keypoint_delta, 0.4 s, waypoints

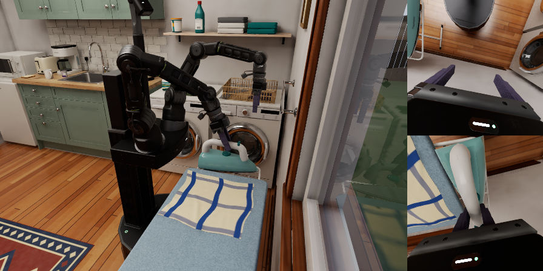R 114 547 1009, 39 91 -12, 30 0 95, 29. L 290 461 1310, 0 100 0, 30 0 96, 110. Camera 1530, 0 44 90, 100 1 0

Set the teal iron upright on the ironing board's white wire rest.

R500504500491500474508499529 L499500500501499500501499500
